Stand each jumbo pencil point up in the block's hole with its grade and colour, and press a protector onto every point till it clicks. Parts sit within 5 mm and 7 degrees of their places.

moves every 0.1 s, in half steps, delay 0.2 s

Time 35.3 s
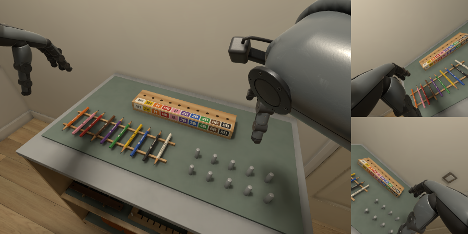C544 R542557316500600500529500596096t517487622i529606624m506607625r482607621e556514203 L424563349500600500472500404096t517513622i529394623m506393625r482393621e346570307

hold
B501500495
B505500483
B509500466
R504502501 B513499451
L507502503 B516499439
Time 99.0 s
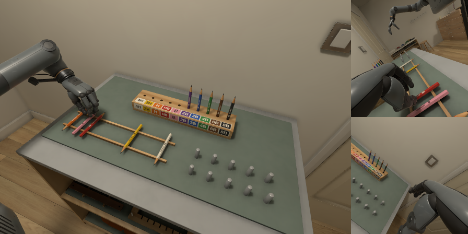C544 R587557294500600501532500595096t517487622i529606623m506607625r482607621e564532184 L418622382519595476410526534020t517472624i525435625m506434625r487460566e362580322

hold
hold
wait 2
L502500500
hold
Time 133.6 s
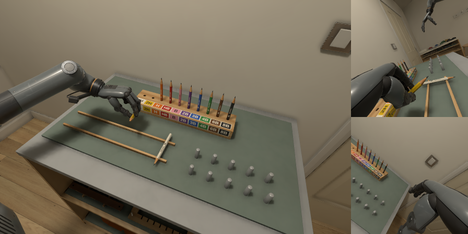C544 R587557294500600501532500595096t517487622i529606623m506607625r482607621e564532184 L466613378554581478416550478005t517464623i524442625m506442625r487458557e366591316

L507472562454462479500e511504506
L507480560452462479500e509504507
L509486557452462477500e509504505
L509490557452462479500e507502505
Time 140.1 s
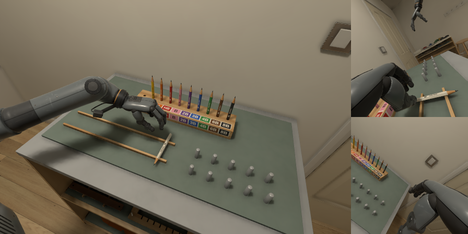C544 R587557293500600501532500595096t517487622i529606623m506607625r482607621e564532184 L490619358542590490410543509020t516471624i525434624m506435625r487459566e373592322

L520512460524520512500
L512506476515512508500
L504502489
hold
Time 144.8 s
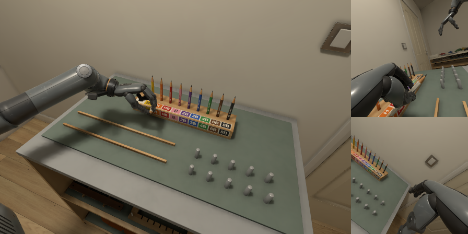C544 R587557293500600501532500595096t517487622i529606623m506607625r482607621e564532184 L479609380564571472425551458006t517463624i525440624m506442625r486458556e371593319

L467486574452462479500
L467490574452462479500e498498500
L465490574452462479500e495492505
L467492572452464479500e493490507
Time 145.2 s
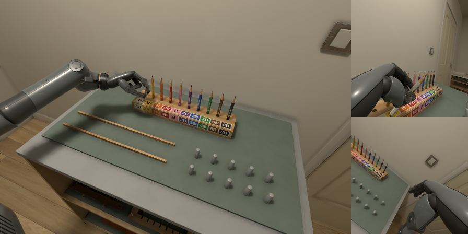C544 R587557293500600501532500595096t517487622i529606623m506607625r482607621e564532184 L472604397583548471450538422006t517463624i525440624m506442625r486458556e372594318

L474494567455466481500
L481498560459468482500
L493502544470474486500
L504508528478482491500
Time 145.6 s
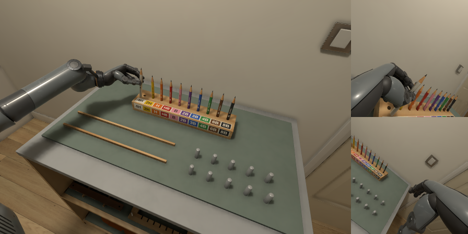C544 R587557293500600501532500595096t517487622i529606623m506607625r482607621e564532184 L466602413595525481477513403006t517463624i525440624m506442625r486458556e371591321

L510508515489490496500
L513508504496496499500
hold
hold
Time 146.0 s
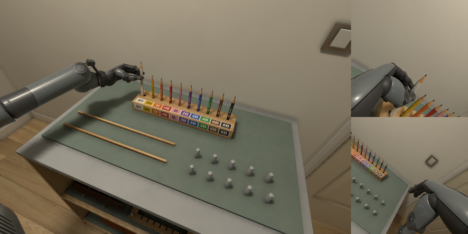C544 R587557293500600501532500595096t517487622i529606623m506607625r482607621e564532184 L467603419598517489489500401006t517463624i525440624m506442625r486458556e371589323

L500500500
hold
L502500500502500500500
L502500498512500498500
L500500498519500495500
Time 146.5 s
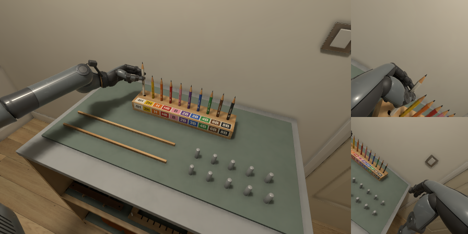C544 R587557293500600501532500595096t517487622i529606623m506607625r482607621e564532184 L468603419598517490489500401006t517463624i525440624m506442625r486458556e371590323

L498504500514500496500
L498510500506500499500t500491497
L500512500
L500510500
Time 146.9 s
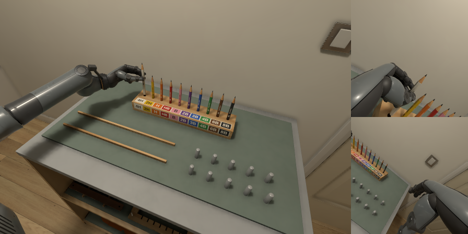C544 R587557293500600501532500595096t517487622i529606623m506607625r482607621e564532184 L468604419598516491489510401006t517463624i525440624m506442625r486458556e375596320

L500508500
L500510500
L500512500
L500512500
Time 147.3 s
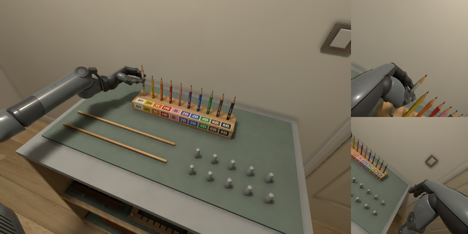C544 R587557293500600501532500595096t517487622i529606623m506607625r482607621e564532184 L468606419598516491489510401006t516463623i525440624m506442625r486458556e377597319

L500512500
L500510500
L500510500
L500512500
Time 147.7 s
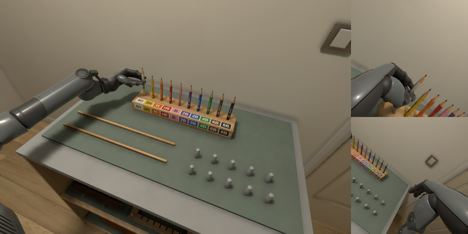C544 R587557294500600501532500595096t517487622i529606623m506607625r482607621e564532184 L468609419598516491489510401006t516463623i525440624m506442625r486458556e378599319

L500512500
L500510500
L500510500
L500510500
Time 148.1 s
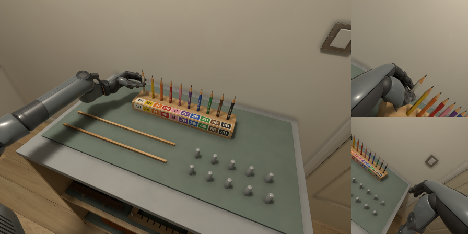C544 R587557293500600501532500595096t517487622i529606623m506607625r482607621e564532184 L468612419598516491489510401006t516463623i525440624m506442625r486458556e380600318

L500510500
L500510500
L500506500
hold
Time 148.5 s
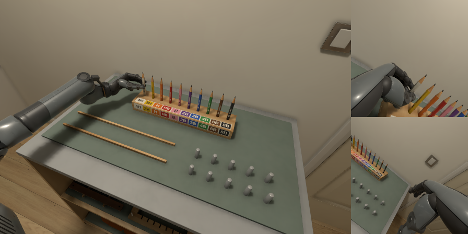C544 R587557293500600501532500595096t517487622i529606623m506607625r482607621e564532184 L468614419598516491489510401006t516463623i525440624m506442625r486458556e381601318

hold
L498500500t500495499i500502500m500503499
L496500501t500499500i500501500m500501500
L490498502t500501500i500499500m500499500
L484496500t500502500i500498500m500498500
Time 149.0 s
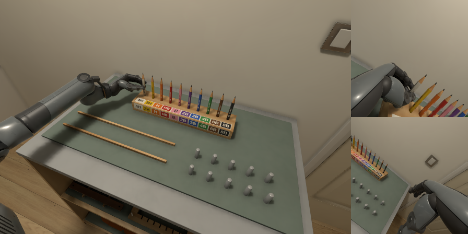C544 R587557293500600501532500595096t517487622i529606623m506607625r482607621e564532184 L468614419598516491489510401006t516463624i525439625m506442625r486458556e381601318

L474496502t500502500i500497500m500497500
L466494501t500503500i500497500m500497500
L469492495500502502500t500509500i501492500m500492500r500501504
L481486483501504504500t501511500i501490500m500490499r500501505e472486492
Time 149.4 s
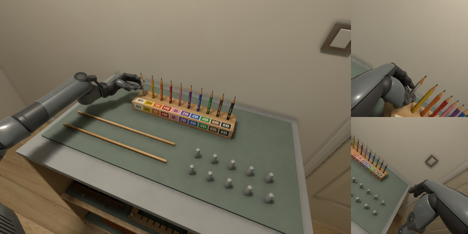C544 R587557293500600501532500595096t517487622i529606623m506607625r482607621e564532184 L463614419598516491489510401011t516466624i525437625m506439625r486458556e379601317

L498478460501510508500i501493500r500500507e456476489
L512474435502514514500i500498500r500501506
L523466413501518518500r500501505
L529458396501522522500
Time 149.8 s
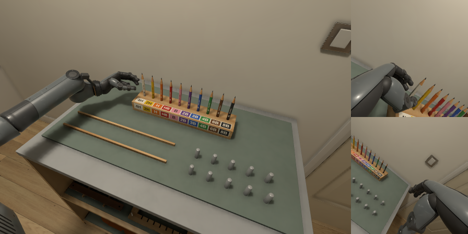C544 R587557294500600500532500595096t517487622i529606623m506607625r482607621e564532184 L460610413597521487484510402031t517476624i526428625m506430624r487458562e370596314

L530456390502524524500r500500502
L532458392502524524500r500500501
L543468398506524523500e463416520
L557478410512524522500e483424535
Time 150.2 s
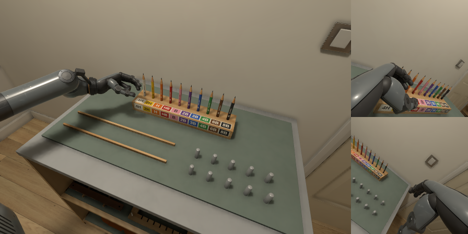C544 R587557293500600501532500595096t517487622i529606623m506607625r482607621e564532184 L466602390588537472467508406032t517477624i526429625m506429624r487459566e355579313

L576492428517522522500e511460547
L592504441523520521500e540516547
L606512451531520519500e566562545
L613520458535520519500e586580543
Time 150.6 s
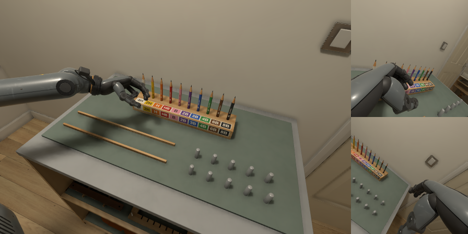C544 R587557293500600501532500595096t517487622i529606623m506607625r482607621e564532184 L480599371575556463450510414032t517477624i526429625m506429624r487460566e356571322

L615522460535520519500e600574543
L617524460534520521500
L617524458536520521500
L617524458536520521500
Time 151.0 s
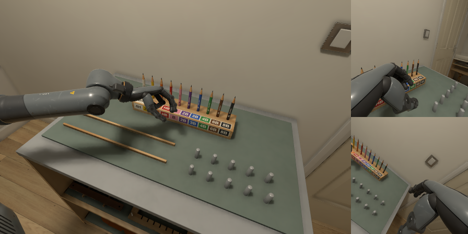C544 R587557294500600501532500595096t517487622i529606623m506607625r482607621e564532184 L504604362559574469435521427032t517477624i526429625m506429624r487460566e377586332

L617524456534518521500
L615524456532516521500
L614524450528512522500
L613522446522506523500
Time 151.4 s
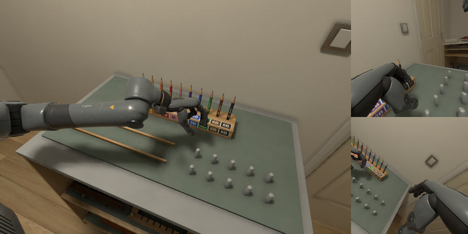C544 R587557294500600500532500595096t517487622i529606623m506607625r482607621e564532184 L529610352542589483422526443032t517477624i526429625m506429624r487460567e404592339

L612520440518500524500
L610516437514496526500
L609516435512492526500e648468465
L608516437510492525500e644456451
